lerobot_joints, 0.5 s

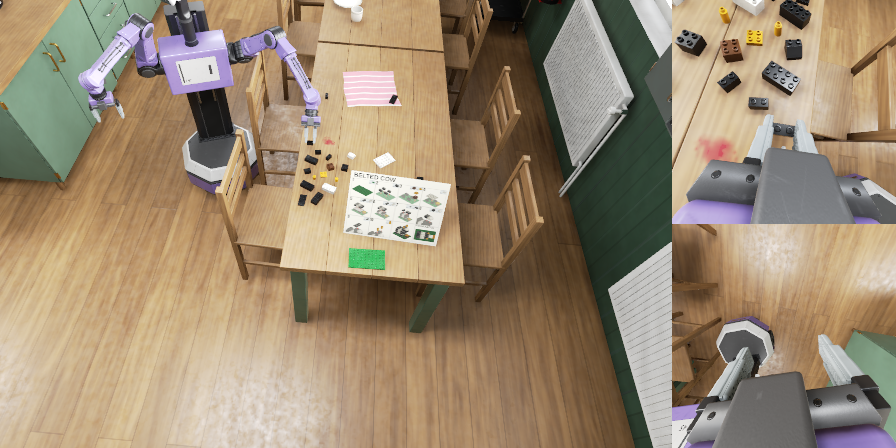R joints 164 -14 -43 105 47 -87 -22, 399 -431 959, 0 0 -100, 0 -100 0, 94. L joints 141 29 -18 84 56 -38 -80, 625 471 797, 62 -22 -75, -33 -94 0, 30. Torso joints 552. Base. Camera 2152 92 2431, -52 19 -84, 28 96 4
{"right_j1.pos": 164.1, "right_j2.pos": -14.1, "right_j3.pos": -43.5, "right_j4.pos": 105.4, "right_j5.pos": 47.5, "right_j6.pos": -87.3, "right_j7.pos": -22.1, "right_grip.pos": 100, "left_j1.pos": 141.4, "left_j2.pos": 29.1, "left_j3.pos": -18.3, "left_j4.pos": 83.9, "left_j5.pos": 55.8, "left_j6.pos": -37.9, "left_j7.pos": -80.5, "left_grip.pos": 32, "t1.pos": 551.8, "forward.pos": 0.0, "left.pos": 0.0, "turn_left.pos": 0.0}

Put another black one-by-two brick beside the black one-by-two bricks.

{"right_j1.pos": 164.0, "right_j2.pos": -14.0, "right_j3.pos": -43.5, "right_j4.pos": 105.4, "right_j5.pos": 47.5, "right_j6.pos": -87.3, "right_j7.pos": -22.1, "right_grip.pos": 100, "left_j1.pos": 137.3, "left_j2.pos": 30.9, "left_j3.pos": -14.5, "left_j4.pos": 82.1, "left_j5.pos": 55.3, "left_j6.pos": -36.9, "left_j7.pos": -83.6, "left_grip.pos": 22, "t1.pos": 552.0, "forward.pos": -0.1, "left.pos": 0.0, "turn_left.pos": 0.0}
